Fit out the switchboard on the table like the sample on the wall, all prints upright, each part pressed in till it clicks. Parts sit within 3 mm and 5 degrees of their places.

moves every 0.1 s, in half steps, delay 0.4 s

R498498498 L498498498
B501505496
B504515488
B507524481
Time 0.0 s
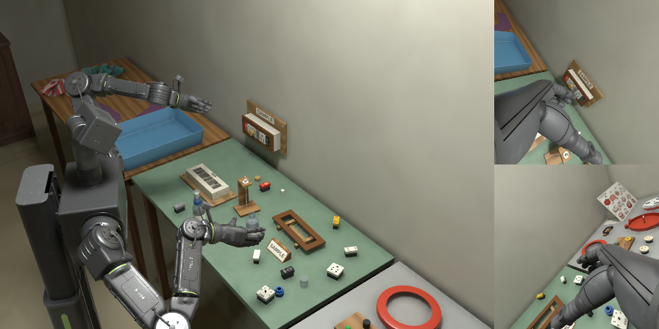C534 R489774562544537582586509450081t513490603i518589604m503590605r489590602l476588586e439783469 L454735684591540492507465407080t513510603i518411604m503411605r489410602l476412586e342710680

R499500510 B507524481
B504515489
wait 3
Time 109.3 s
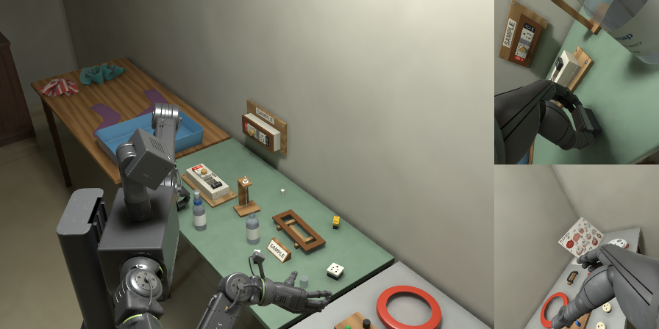C534 R527749476559537572575509434081t513490603i518589604m503590605r489590602l476588586e444761403 L417839677487595529421507439039t513487605i520435605m505435605r492466551l482467546e419727654

L569468596500504500500r500499498l500499499
L565474594502504500500
L561478587502504498500
L549486572
L540492556r500499499l500500499
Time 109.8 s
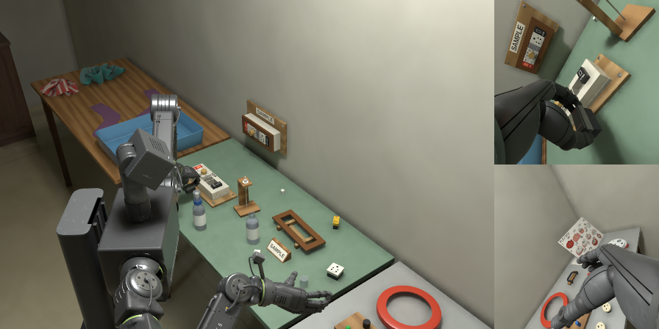C534 R527749476559537572575509434081t513490603i518589604m503590605r489590602l476588586e444761403 L430828696487595528420506441039t513487605i519435605m505435605r492466549l482466544e420717649

L526502536
L514506521
hold
L500502502
hold
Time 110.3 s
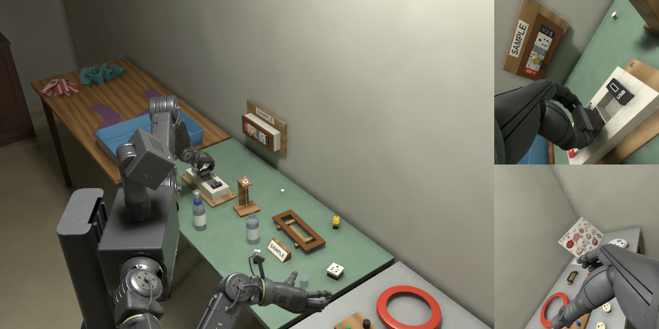C534 R527749476559537572575509434081t513490603i518589604m503590605r489590602l476588586e444761403 L442824712488595529418507442039t513487605i519435605m505435605r492465547l482465543e419720651

hold
hold
L498506496500504502500
L495512494500506502500t501477495r499499500
L496518496
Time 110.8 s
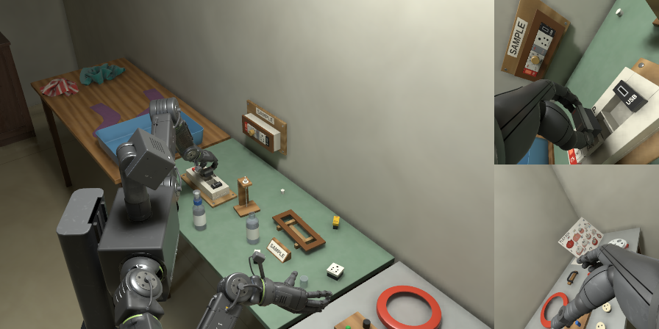C534 R527749476559537572575509434081t513490603i518589604m503590605r489590602l476588586e444761403 L444825715488595529419507442039t513487605i519435605m505435605r492464547l482465542e419722652

L498520498
L498520500
L498520498
L498520498
L498518498
L498516498
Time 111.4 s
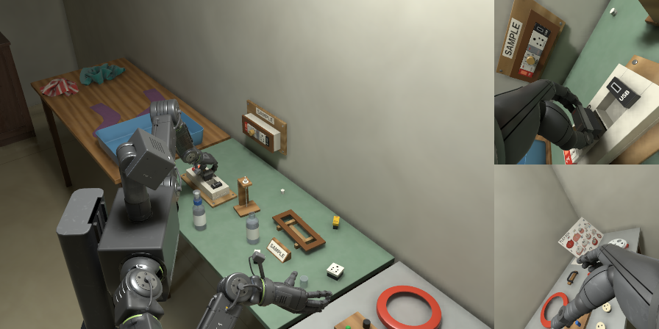C534 R527749476559537572575509434081t513490603i518589604m503590605r489590602l476588586e444761403 L443828714488595529417506445039t513487605i519435605m505435605r491464547l482465542e419725653

L498518498
L498518500
hold
hold
hold
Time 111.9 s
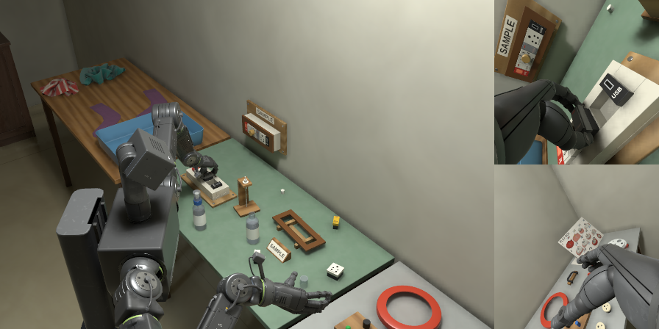C534 R527749475559537572575509434081t513490603i518589604m503590605r489590602l476588586e444761403 L444832714488595530417507445039t511487604i519435605m505435605r491464547l482465542e420728655

hold
Lt502482497i500509499m501509498
L498504500t501494500i500503500m500503500
L498502500t500501500i500499500m500499500
Lt500501500i500499500m499499500
L498500498t500501500i500498500m500498500
Lt500502500i500498500m500498500
L498496498t500506500i500494500m500495500r500501501l500500501
L498492500t501505500i500495500r500500503
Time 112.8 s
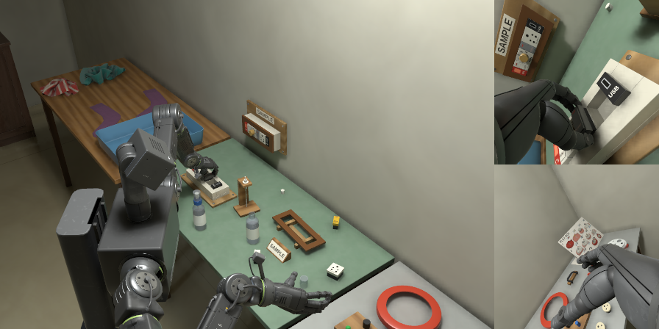C534 R527749475559537572575509434081t513490603i518589604m503590605r489590602l476588586e444761403 L444833714488595530417507445042t511488605i519434605m505434606r491464547l482465542e420729655

L496482502495500494500t501503500i500497500m500497500r500501504l500501503
L494472505493498491500t501497500i500503500m501504500r500502508l501502507
L492470505491498489500t501491500i500509500m501510500
L492478503493498493500t500488500i500511500m500512500
L494488501495498494500t500489500i500512500m500511500
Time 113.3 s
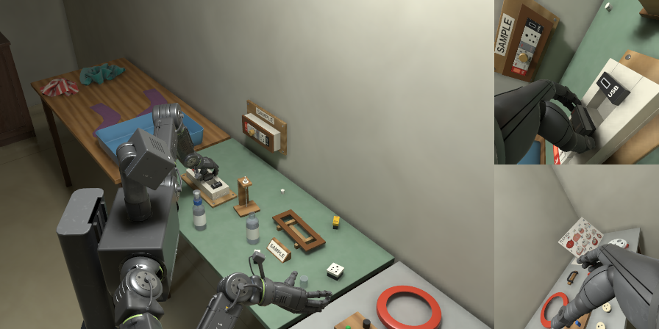C534 R527749476559537572575509434081t513490603i518589604m503590605r489590602l476588586e444761403 L444833714488595529417506445053t512494605i520428606m505428606r491464549l481465543e420728654

Lt500491500i500506500
L498500498t500496500i500505500
Lt500500499i500502499m500502499
L498502498t500494498i500505499m500504498r500500499l500500499
L498502498t500498500i500501500m500501500l501500500
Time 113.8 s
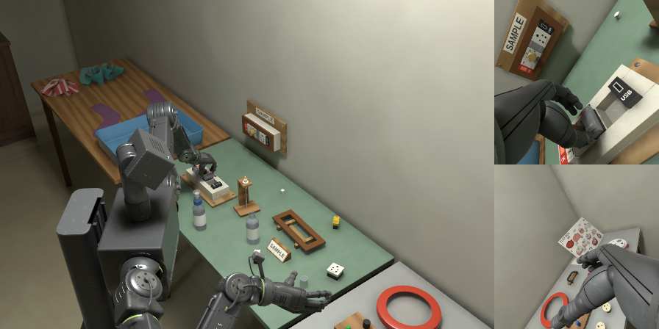C534 R527749476559537572575509434081t513490603i518589604m503590605r489590602l476588586e444761403 L443829715493597524418509443031t512483605i520439606m505440606r491466556l482467550e416726654

L500508500m500499500l501500500
L500514500
L500522500m500499500
L500530500i501498500
L500534502
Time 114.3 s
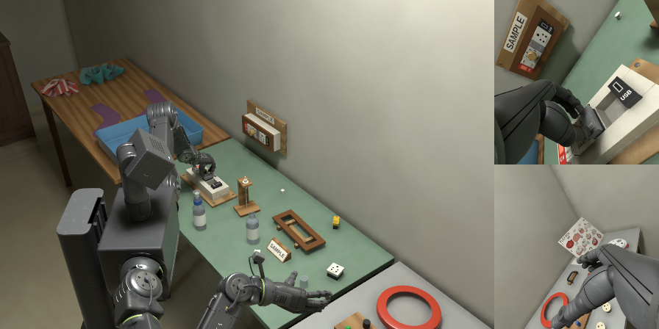C534 R527749476559537572575509434081t513490603i518589604m503590605r489590602l476588586e444761403 L443829715494597524418509443019t512477604i520445605m505445605r491466555l482467550e416727654

L500536502i501497501
L500536504t502500500
Li501497501
hold
Lt503500501i502496502
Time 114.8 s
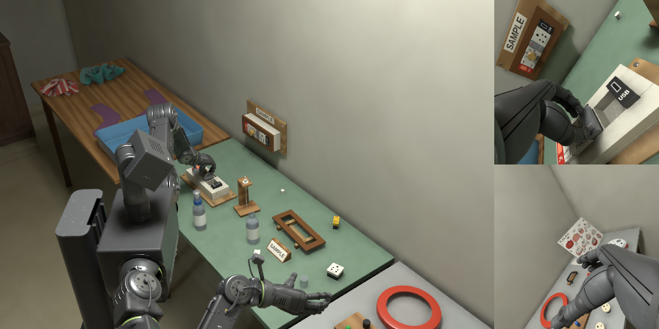C534 R527749474559537572575509434081t513490603i518589604m503590605r489590602l476588586e444761403 L443830715494597525419510443020t512478604i519445604m505444605r491466555l483467550e416728654

Lt502496500i501499501m500502500
L498522504t503489497i500503499m500505498r500500498l500500498
L495510511502500502500t503484495i500505498m500507497
L492492521506500503500t502488497i500504499m500504498r500500497l500500498
L485462534513500505500t502490498i500503500m500501500l500500498
L482432544518502504500t498502501i500495502m500494503r500500502l500500502
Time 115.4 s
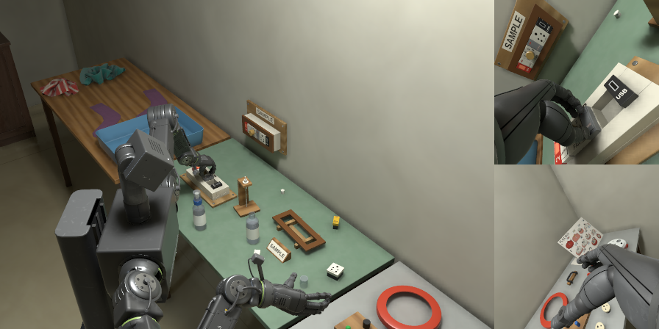C534 R527749475559537572575509434081t513490603i518589604m503590605r489590602l476588586e444761403 L443831715494597525419510443020t511478604i519446605m505445605r491466555l483467550e416729655

L478414542520500504500r500500502l500500501e486454481
L479420532516500502500t499508502l500500503
L486450517510500501500r500500501
Lr500500501
hold
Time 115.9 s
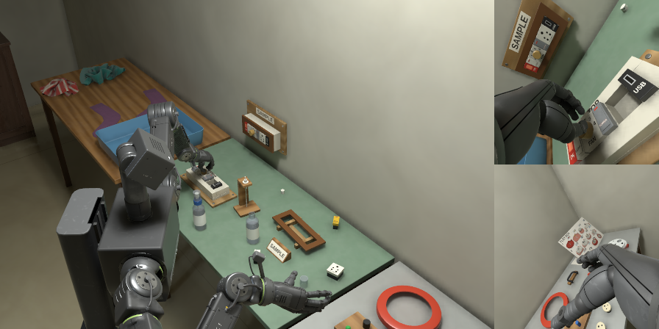C534 R527748476559537572575509434081t513490603i518589604m503590605r489590602l476588586e444761403 L441826720492595530418511444009t514470603i520448604m505448604r491466553l482467547e416726653

L498500500
hold
hold
hold
L503504490496500500500
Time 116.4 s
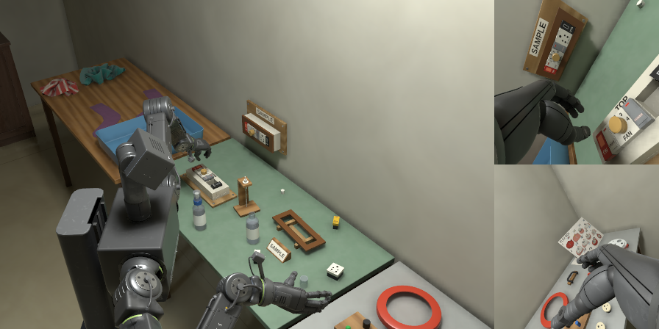C534 R527749476559537572575509434081t513490603i518589604m503590605r489590602l476588586e444761403 L438816725491592538418514445021t512478605i519444605m505444606r491466555l482467550e414721651

L512516475488500499500e488502499
L526528453476498500500e474506498
L540536430466498501500e462510498
L550536413462500504500e452516499
L559528404463500508500e442524498
L565514405471500511500e436534498
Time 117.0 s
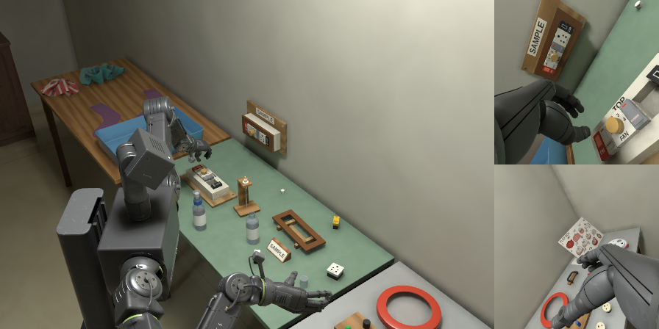C534 R527749476559537572575509434081t513490603i518589604m503590605r489590602l476588586e444761403 L439817723491593535418513444021t512478605i519444605m505444606r491466555l482467550e414721651

L568494413479498512500e436542498
L566470433495494513500e438550498
L560446456509488509500e443556497
L552426481522482504500e449562497
L544412498530476497500e462558498
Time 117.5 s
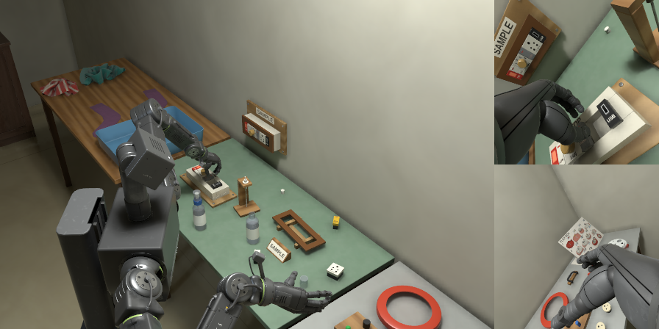C534 R527749476559537572575509434081t513490603i518589604m503590605r489590602l476588586e444761403 L450824704486599509418494442021t512478605i519444605m505444606r491466555l482467550e403725651

L533408509533472491500e472556499
L521412512533472489500e476552498
L511424513527476487500e482540498
L505446510519482490500e490528499
L500472504
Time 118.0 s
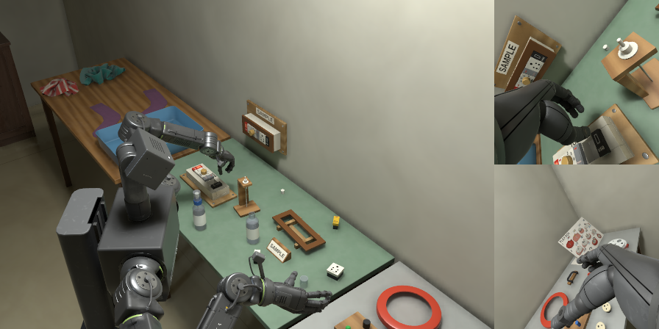C534 R527749476559537572575509434081t513490603i518589604m503590605r489590602l476588586e444761403 L464812695480597515425495434021t512478605i519444605m505444606r491466555l482467550e390737650

hold
L498498500
hold
hold
L512494481m500499500
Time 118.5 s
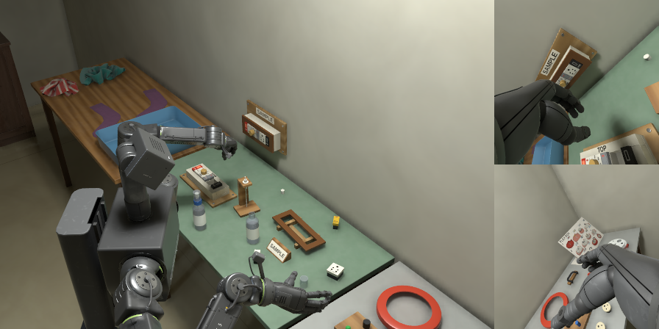C534 R527749476559537572575509434081t513490603i518589604m503590605r489590602l476588586e444761403 L467797698484594529438514423021t512478605i519444605m505444606r491466555l482467550e387745650

L528490461t500506500i500494500m500494500
L548494437501504494500t500511500i500488500m500488500
L563502420501510490500t500516500i500484500m500484500
L568512411500518482500t500513500i500487500
L568516409500524478500
L566518409498524474500
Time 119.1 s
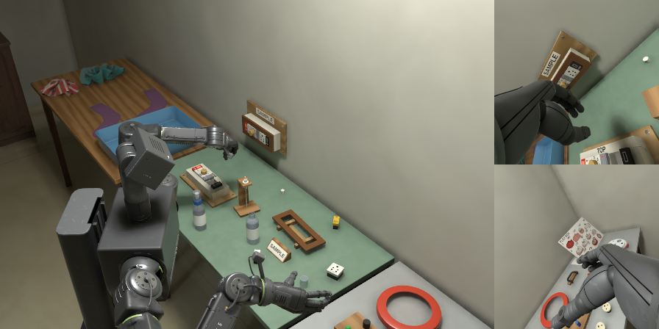C534 R527749476559537572575509434081t513490603i518589604m503590605r489590602l476588586e444761403 L469796695484594530438514423023t512479605i519443605m505442606r491466555l482467550e388745651

L566520409496524474500m500499500
L568520409496522476500
L570520411496520476500e544524518
L570522411494518478500
L568522411492516481500
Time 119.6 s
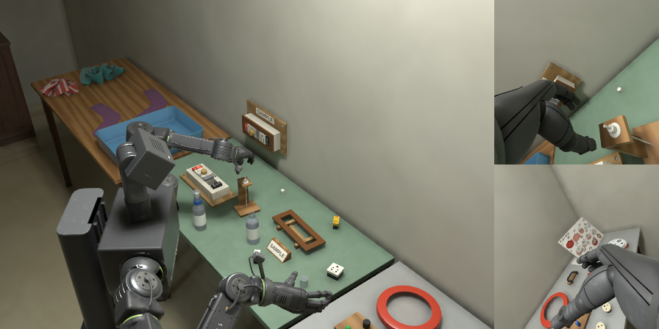C534 R527749476559537572575509434081t513490603i518589604m503590605r489590602l476588586e444761403 L485799676500595531431523431056t512495605i520426605m505427606r491466555l482467550e394747653

L568522411490514483500
L568520411490510483500
L568520411489508485500
L568520413487506487500
L570522413485504489500
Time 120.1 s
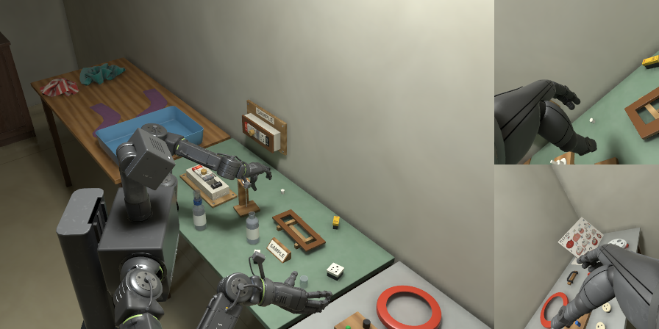C534 R527749476559537572575509434081t513490603i518589604m503590605r489590602l476588586e444761403 L503804654523594525426533442057t512496605i520426605m505426606r491466555l482467550e409753658

L570522413485502489500
L570520411483500492500
L570520411483498494500
L570520411482496496500
L570520413480494498500e607516460
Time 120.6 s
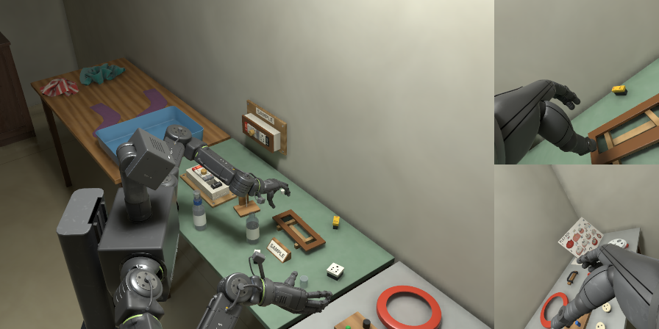C534 R527749476559537572575509434081t513490603i518589604m503590605r489590602l476588586e444761403 L518809636533593516426535442057t512496605i520426605m505426606r491466555l482467550e427755659

L572520413478492500500e606510452
L572518413478492502500e599514446
L570522413476490504500e595518439
L570524415474486504500
L570526415473484507500
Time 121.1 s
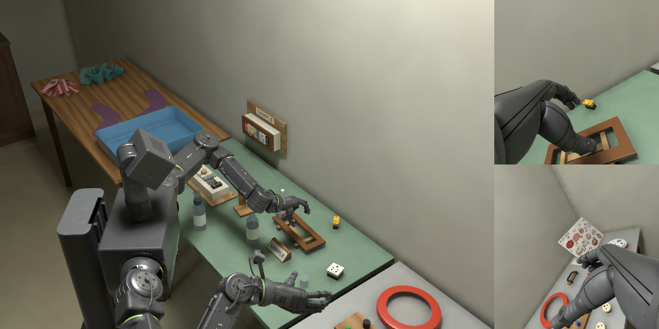C534 R527749476559537572575509434081t513490603i518589604m503590605r489590602l476588586e444761403 L536815613536593502430529435057t512496605i520426605m505426606r491466555l482467550e456760650

L566530417475486508500
L559534426482490506500
L548536439
L532534459
L518528478e521512468
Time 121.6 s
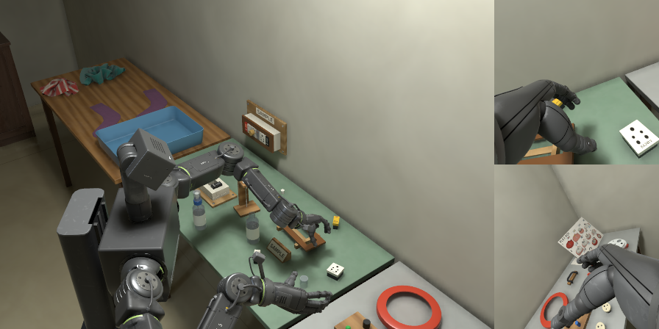C534 R527749475559537572575509434081t513490603i518589604m503590605r489590602l476588586e444761403 L551820595533594489435514425057t512496605i520426605m505426606r491466555l482467550e473764638

L507522491
L502514498
hold
L498502500
hold
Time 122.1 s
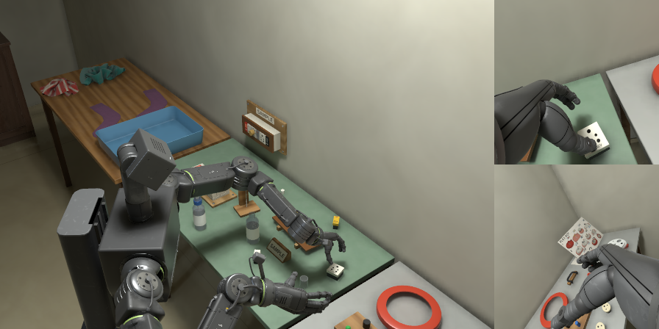C534 R527749475559537572575509434081t513490603i518589604m503590605r489590602l476588586e444761403 L562828582531594483438507422057t512496605i520426605m505426606r491466555l482467550e483770625

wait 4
L498498502
hold
hold
hold
L496512502
L494526503
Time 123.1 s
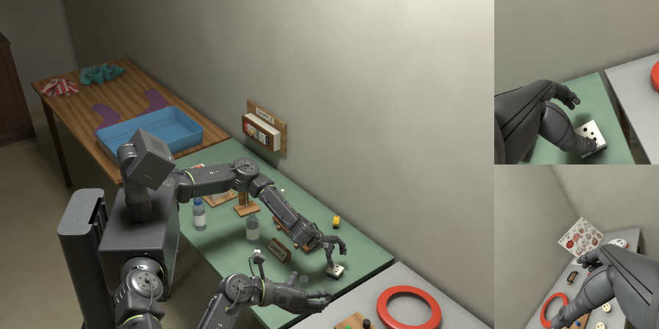C534 R527749475559537572575509434081t513490603i518589604m503590605r489590602l476588586e444761403 L562830582532593483438507422057t512496605i520426605m505426606r491466555l482467550e484770624

L494540501
L496546500t500499500i500502500m500502500
L496542500t500498500i500501500
L496532500t501491500i500504500m500505499r500500498l500500498
L498522500t500497500i500504500m500504500r500500501l501500500
L498516500t500497500i500504500m500505500r500500501
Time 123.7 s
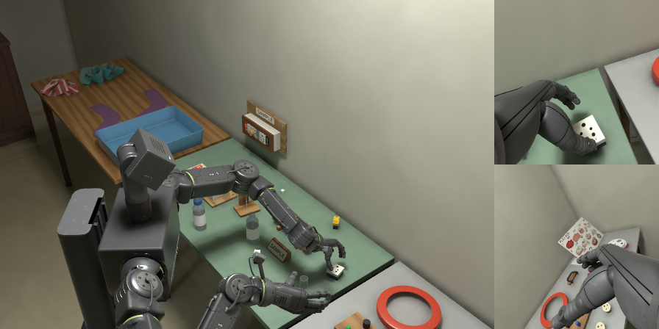C534 R527749475559537572575509434081t513490603i518589604m503590605r489590602l476588586e444761403 L562835582531593483438507422057t512496605i520426605m505426606r491466555l482467550e483772624

L498512500t500497500i500505500m500505500r500500501l500500501
L498506502i500505500m500505500
L498502502t500497500i500505500m500505500
Lt500502500i500505500m500499500
Lt500492499i500503500m500503499r500500499l500500499
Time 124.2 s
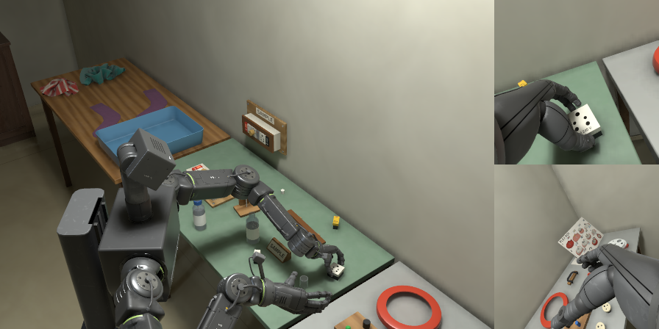C534 R527749475559537572575509434081t513490603i518589604m503590605r489590602l476588586e444761403 L561841582531593483438507422046t513490605i519431605m505432605r491466556l482467550e483776622

Lt501483497i500506499m500507498r500500498l501500498
Lt501475495i499509498m499511497r500500497
L498494500t501477495i499510498l501500498
L498472502t501477495i499513498m499513497r500500498l501500498e504482504
L498440502r500500498e503468512
L494408505m500513497r500500498l500500498e500454522
L491384507e495440531
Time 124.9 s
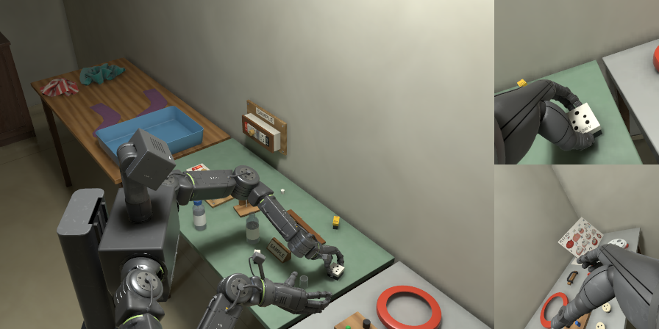C534 R527749475559537572575509434081t513490603i518589604m503590605r489590602l476588586e444761403 L561842582532593483438507422040t513488604i520435605m505435605r492466554l482467549e483777622

L480374520502504498500t502476495r500500498l500500498e484434542
L469372531503508494500e469436553
L454384547507516489500r500499498l500499498e446446569
L442398562509522485500e423454582
L427418577511524485500
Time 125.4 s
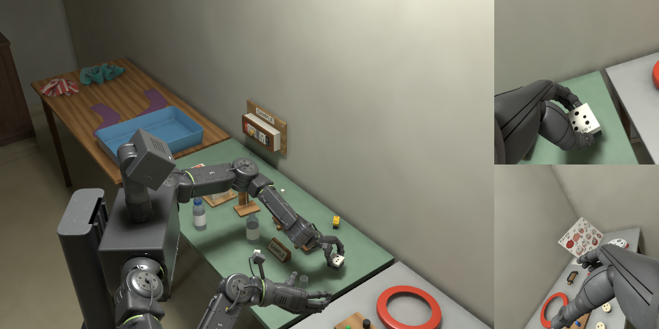C534 R527749475559537572575509434081t513490603i518589604m503590605r489590602l476588586e443761403 L561828583532593483438507422039t513488605i520436605m505436605r492467551l482467546e483769626

L418436588511524485500
L411458595509522487500r500499499l500499499
L409474599509522487500
L407484599507520489500
L407488599507518491500
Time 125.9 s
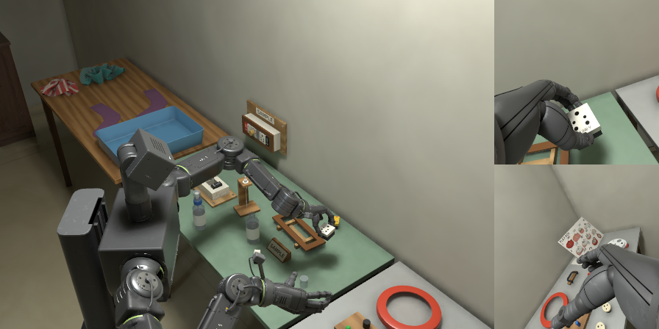C534 R527749475559537572575509434081t513490603i518589604m503590605r489590602l476588586e444761403 L551803594538591484430517430039t513488605i520436605m505436605r492466549l482466544e469757642

L405490599505516493500r500499499
L407492599503514494500
L407492599503512494500
L407492599504510496500e353486478
L407492599502510498500e368478466
